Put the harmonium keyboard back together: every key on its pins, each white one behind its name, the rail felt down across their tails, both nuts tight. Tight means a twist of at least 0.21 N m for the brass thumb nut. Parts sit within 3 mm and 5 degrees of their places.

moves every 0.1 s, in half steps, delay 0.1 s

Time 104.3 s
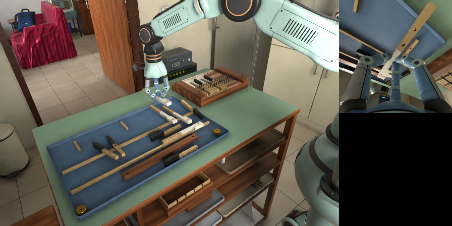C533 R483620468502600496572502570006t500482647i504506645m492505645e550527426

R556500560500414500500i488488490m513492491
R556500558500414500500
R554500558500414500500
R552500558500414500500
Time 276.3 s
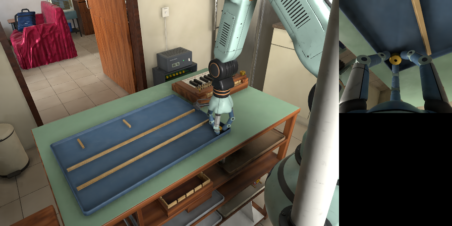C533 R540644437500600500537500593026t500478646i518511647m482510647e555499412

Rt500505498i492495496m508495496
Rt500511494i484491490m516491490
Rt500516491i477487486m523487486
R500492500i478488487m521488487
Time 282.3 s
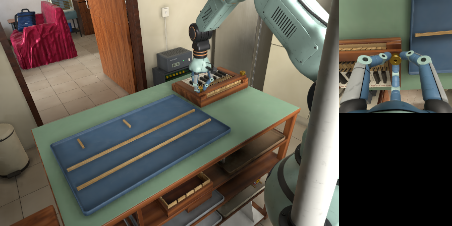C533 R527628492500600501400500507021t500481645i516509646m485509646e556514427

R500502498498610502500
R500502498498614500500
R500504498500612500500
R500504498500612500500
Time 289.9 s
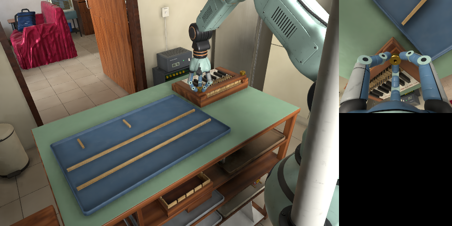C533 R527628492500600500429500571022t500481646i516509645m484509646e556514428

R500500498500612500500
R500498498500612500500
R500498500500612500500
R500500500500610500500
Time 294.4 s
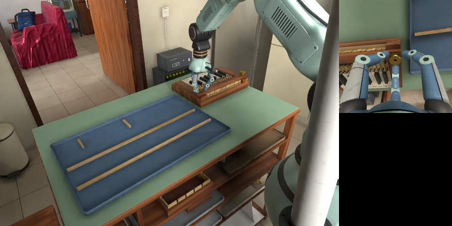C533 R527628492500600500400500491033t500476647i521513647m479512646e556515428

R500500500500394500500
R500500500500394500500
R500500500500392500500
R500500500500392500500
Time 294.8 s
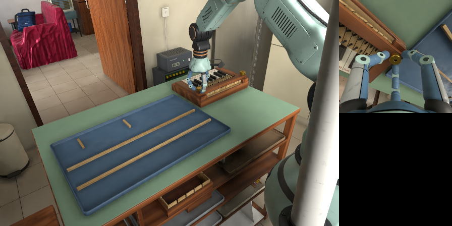C533 R527628492500600500438500422033t500476647i521513647m479512646e556515428

R500500500500392500500
R500500500500398500500
R500500500500436500500
R500500500500476500500
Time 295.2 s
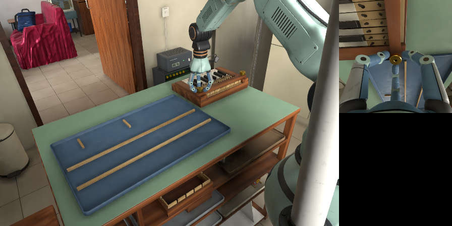C533 R527628492500600500511500401033t500476647i521513647m479512646e556515428

hold
hold
R500500500502502500500t500505500i495497500m504498500
R500500500502506500500
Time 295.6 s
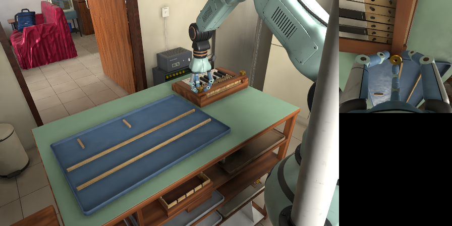C533 R527628492500600500522500402033t500476647i521513647m479512646e556515428

R500500500500516500500t500505500
R500500500500530500500t500501500i499499499m504498500
R500500500500554500500m504498500
R500500498500578500500t500503499i496498498m502498499
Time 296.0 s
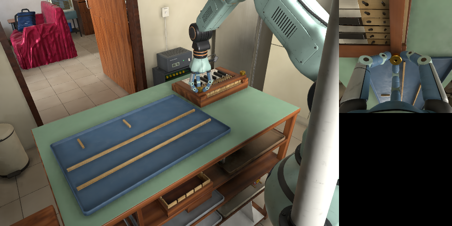C533 R527628492500600500504500400025t500480647i518510647m483511647e556514428

R500500500500596500500t500509497i489494496m507495496
R500500500500606500500t500514494i483491492m512491492
R500500500500612500500t500515493i482491491m514490491
R500500500500612502500
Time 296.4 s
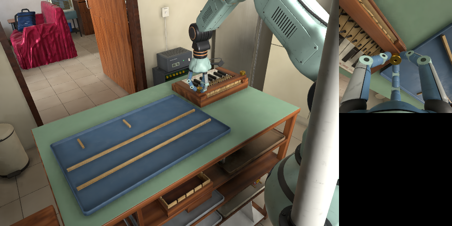C533 R527628492500600500437500422022t500481647i517509647m484510646e556514428

R500500500500612502500
R500498500500610500500i484490491m514491492
R500498500500612500500
R500500500500612500500
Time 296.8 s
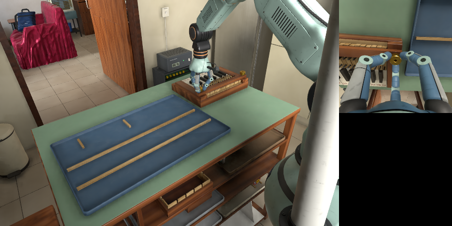C533 R527628492500600500400500494022t500481646i516510646m484510646e556514428

R500498500500614500500
R500498500500612500500
R500500500500614500500
R500500500500612502500
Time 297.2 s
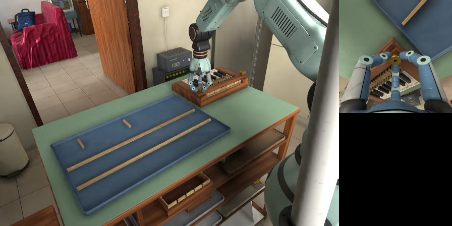C533 R527628492500600500429500570022t500481646i516509646m484510646e556515428

R500498500500612502500
R500498500500610500500
R500500500500610500500
R500500500500614500500
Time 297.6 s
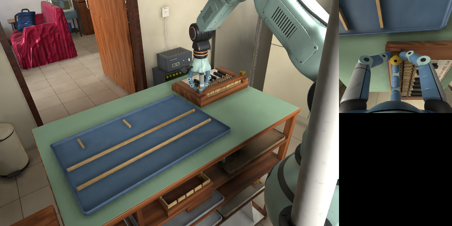C533 R527628492500600500505500600022t500481646i516509646m484510646e556515428

R500498500500612500500
R500498500500612500500
R500500500500612500500
R500498500500610500500
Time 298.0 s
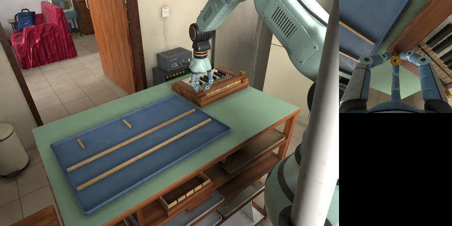C533 R527628492500600500578500563022t500481646i516509646m484510646e556515428

R500498500500610500500i484490492m514489492
R500500500500612500500
R500500500500614500500
R500500500500614500500
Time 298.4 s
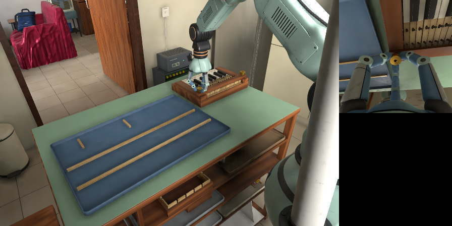C533 R527628492500600500599500486022t500481646i516510647m483510646e556515428

R500498498500614500500
R500498498500604500500
R500500500500564500500
hold
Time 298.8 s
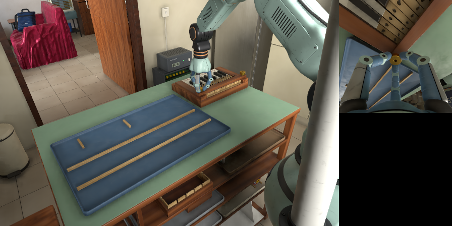C533 R527628492500600500560500420022t500481647i516509647m483509646e556514428

R500498500500504500500t500512494i487491493m512492493
Rt500510496i490493495m510493495
hold
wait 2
R498500500500496500500t500505498i495496498m505496498
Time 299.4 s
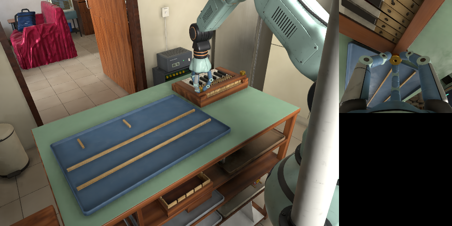C533 R527628492500600500557500418022t500481647i516510647m483510646e556514428

R498500500500490500500t500500499i499500500m501500500
R500500500500474500500t500498500i502501500m498501500
R500500500500452500500t500496500i504502500m496502500
R500500500500426500500t500496500
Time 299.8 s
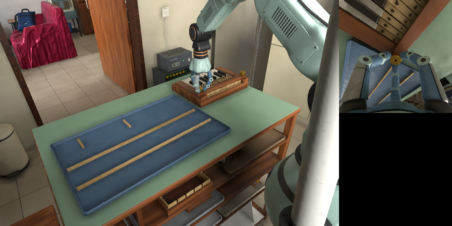C533 R527628492500600500565500424025t500480647i517511647m482510647e556514428

R500500500500404500500
R500500500500394500500i502501500m499501500
R500500500500390500500
R500500500500392500500
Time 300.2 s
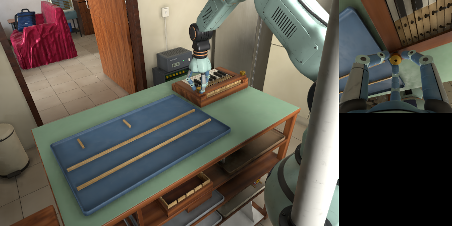C533 R527628492500600500598500479032t500476647i521512647m479512646e556515428

R500500500500392500500
R500500500500392500500
R500500500500390500500
R500500500500392500500
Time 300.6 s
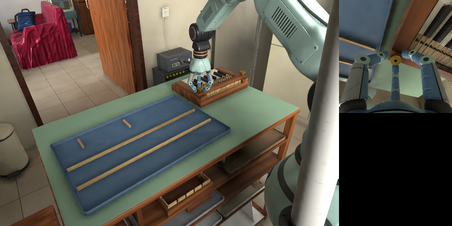C533 R527628492500600500582500557033t500476647i521513647m479512646e556515428

R500500500500390500500
R500500500500392500500
R500500500500394500500
R500500500500392500500
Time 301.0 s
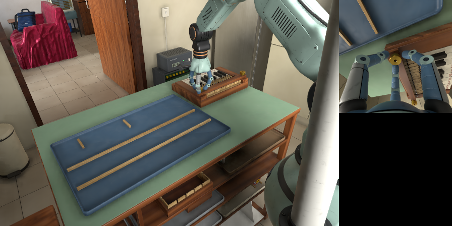C533 R527628492500600500516500599033t500476647i521513647m479512646e556515428

R500500500500390500500
R500500500500392500500
R500500500500392500500
R500500500500392498500
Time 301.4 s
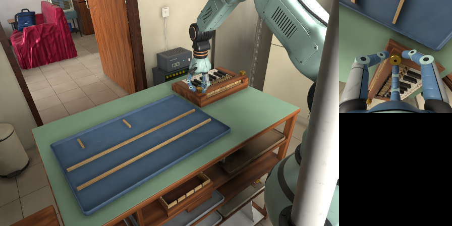C533 R527628492499600500440500580033t500476647i521513647m479512646e556515428

R500500500500392498500
R500500500500390500500
R500500500500392500500
R500500500500390500500
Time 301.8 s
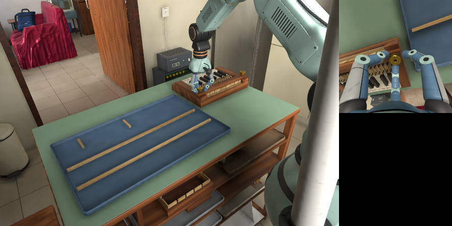C533 R527628492500600500401500511033t500476647i521513647m479512646e556515428

R500500500500392500500
R500500500500392500500
R500500500500394500500
R500500500500392500500
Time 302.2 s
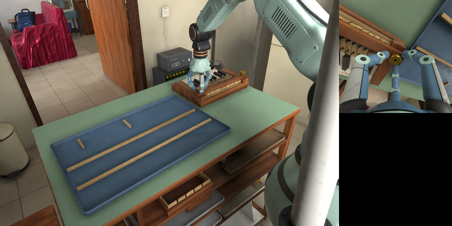C533 R527628492500600500424500436033t500476647i521513647m479512646e556515428

R500500500500392500500
R500500500500392500500
R500500500500400500500
R500500500500436500500
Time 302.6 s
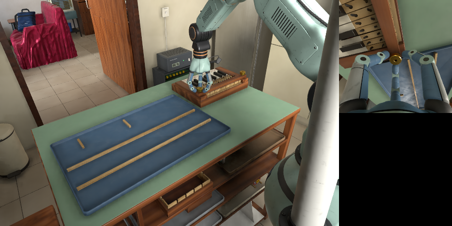C533 R527628492500600500494500400033t500476647i521513647m479512646e556515428

R500500500500476500500
hold
hold
R500500500502504500500t500505500i495496499m504498500
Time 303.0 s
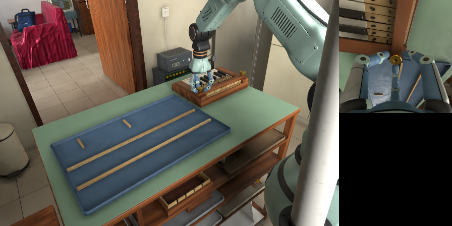C533 R527628492500600500522500403033t500476647i521513647m479512646e556515428

R500500500500506500500
R500500500500516500500t500505500i495497499m504498500
R500500500500530500500i498499500m504498500
R500500500500554500500t500501500i499500500m500499500
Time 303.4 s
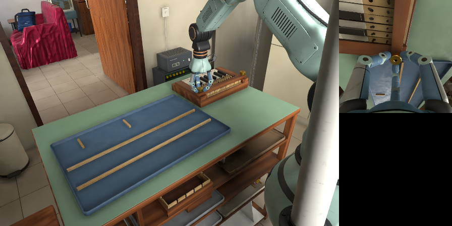C533 R527628492500600500516500401025t500480647i518510647m482511647e556515428

R500500500500578500500t500506498i493497497m506496497
R500500500500596500500t500511495i486493493m512492493
R500500500500606500500t500514493i482491490m516490491
R500500498500612500500i483491491
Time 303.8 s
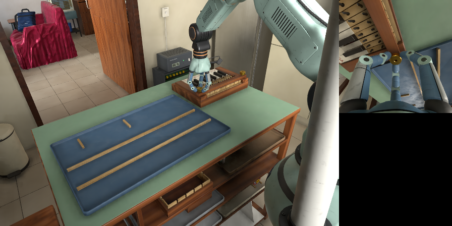C533 R527628492500600500463500407023t500481647i517509646m484510646e556515428

R500498498500612500500
R500498500500612500500
R500498500500612500500
R500498500500610500500
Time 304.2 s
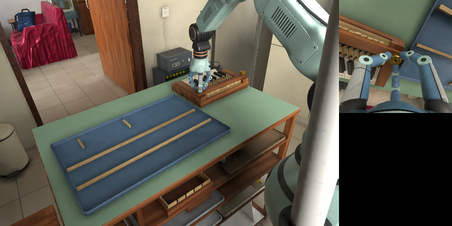C533 R527628492500600500406500465022t500481646i517509646m484510646e556515428

R500498500500612500500
R500498500500612500500
R500498500500612500500
R500498500500612502500
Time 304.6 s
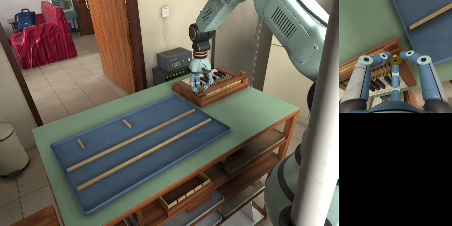C533 R527628492500600500411500545022t500481646i517509646m484510646e556515428

R500498500500610502500
R500498500500612500500
R500498500500612500500
R500498500500612500500
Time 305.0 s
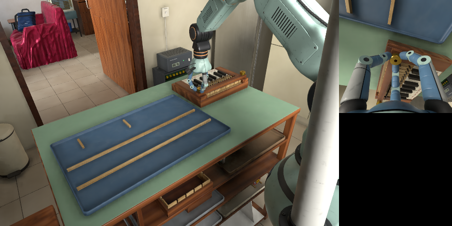C533 R527628492500600500474500597022t500481646i517509646m484510646e556515428

R500498500500612500500
R500500500500612500500
R500498500500614500500
R500498500500612500500
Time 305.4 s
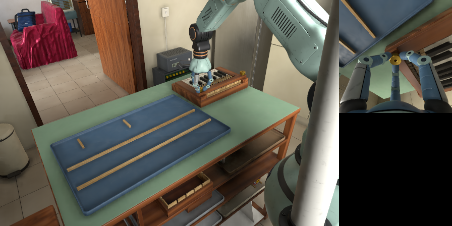C533 R527628492500600500554500584022t500481646i517509646m484510646e556515428

R500498500500612500500
R500498500500610500500
R500498500500612500500
R500498500500612500500
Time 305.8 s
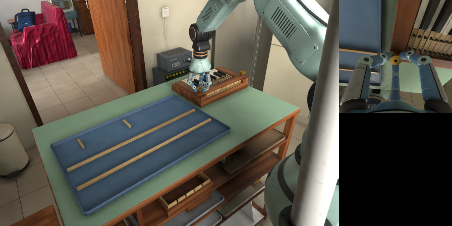C533 R527628492500600500599500516022t500481646i517509646m484510646e556515428

R500498500500612500500
R500498500500614500500
R500498500500604500500
R500498500500566500500
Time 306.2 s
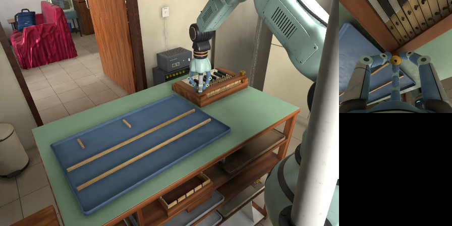C533 R527628492500600500578500438022t500481646i517509646m484510646e556515428

R500498500500524498500
Rt500510495i487493493m512492493
R500498500500500500500t500508497i489494495m510493495
hold
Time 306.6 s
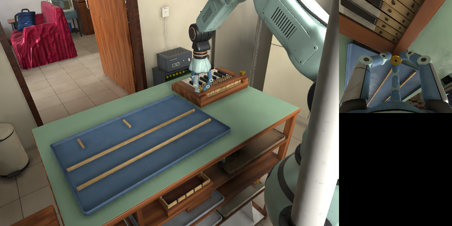C533 R527628492500600500557500418022t500481646i517509646m484510646e556515428

Rt500506497i492495496m508495496
R500498498500496500500t500502499i497498499m503498499
R500498498500490500500t500499500i501501500m499501500
R500498500500474500500t500497500i503502500m497502500
R500500500500452500500
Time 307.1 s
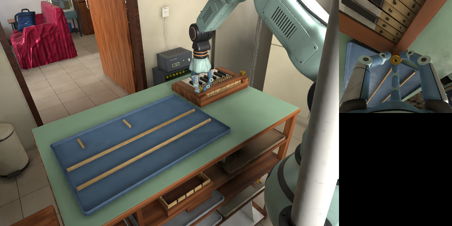C533 R527628492500600500560500420024t500480647i518510647m483510646e556515428

R500500500500426500500
R500500500500404500500t500498500m498501500
R500500500500396500500i501501500
R500500500500396500500
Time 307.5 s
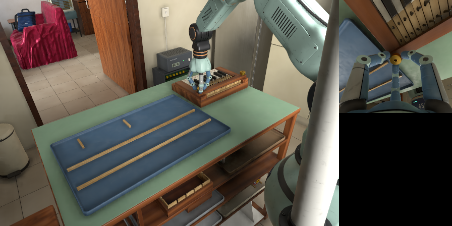C533 R527628492500600500592500460030t500477647i520511646m480512646e556515428

R500500500500394500500t500499500
R500500500500392500500
R500500500500394500500
R500500500500394500500
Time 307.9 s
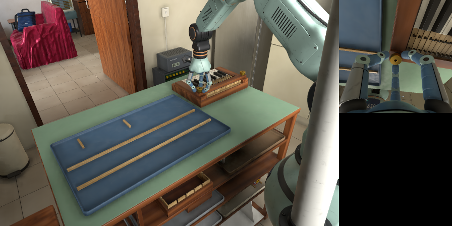C533 R527628492500600500593500537032t500476647i521512646m479512646e556515428

R500500500500392500500
R500500500500394500500
R500500500500396500500
R500500500500394500500
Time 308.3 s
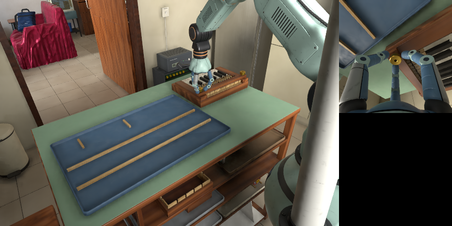C533 R527628492500600500539500592032t500476647i521512646m479512646e556515428

R500500500500394500500
R500500500500392500500
R500500500500394500500
R500500500500394500500
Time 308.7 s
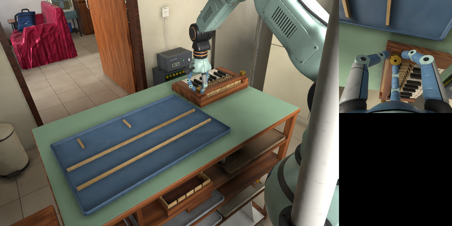C533 R527628492500600500461500592032t500476647i521512646m479512646e556514428

R500500500500396500500
R500500500500394498500
R500500500500392498500
R500500500500394500500
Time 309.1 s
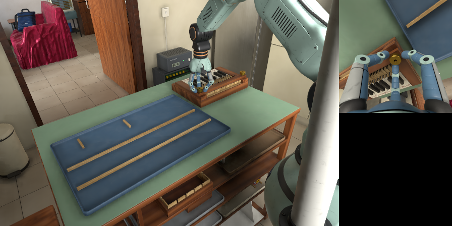C533 R527628492500600500407500537032t500476647i521512646m479512646e556514428

R500500500500396500500
R500500500500402500500
R500500500500438500500
R500500500500476500500
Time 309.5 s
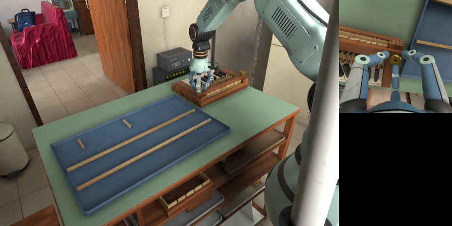C533 R527628492500600500408500462032t500476647i521512646m479512646e556515428

hold
hold
R500500500500504500500t500505500i496498500m504498500
R500500500500508500500
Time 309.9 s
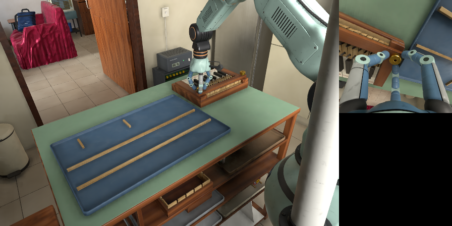C533 R527628492500600500412500452032t500476647i521512646m479512646e556515428

R500500500500518500500t500505500i496498500
R500500500500530500500t500500499i496497500m504498500
R500500500500554500500t500504498i496497498m504497498
R500500500500576500500t500512495i486492493m513491493
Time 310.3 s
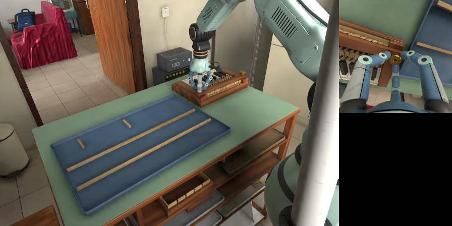C533 R527628492500600500407500464026t500479647i518510647m482511647e556515428

R500500500500590500500t500519491i478488486m521486486
R500500500500596500500t500520490i476488484m523485484
R500500500500598500500
R500498500500598500500i477488485
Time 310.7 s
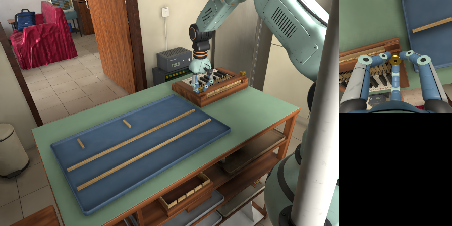C533 R527628492500600500404500527021t500481646i516508646m484510646e556515428

R500498500500598500500m522485485
R500498500500598500500
R500498500500600500500
R500498500500600502500
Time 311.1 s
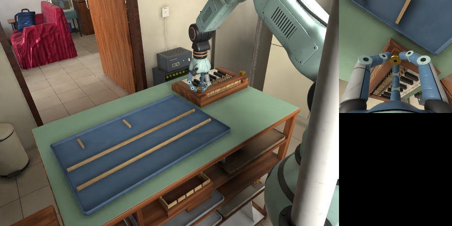C533 R527628492500600500446500584021t500481646i516508646m484510646e556515428

R502498498500598502500
R500498498500598500500i477489486m522484485
R500498498500598500500
R500498498500598500500
